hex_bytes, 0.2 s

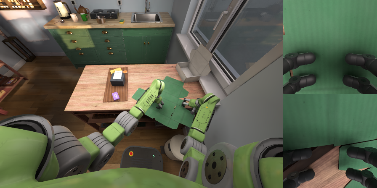R 397 733 375, -9 94 32, -83 -24 49, 48, tips 18 -32 131, 18 32 131, -18 32 131, -18 -32 131. L 120 736 392, 5 100 -3, 84 -6 -55, 40, tips 18 28 131, 18 -28 131, -18 -28 131, -18 28 131. Base. Camera 1518, 0 82 57, 100 0 0

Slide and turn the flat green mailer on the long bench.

8387F67FC8008008009E18008008008008008008008008008008008007DB80C802800800800ABD800800800800800800800800800800800800800800800
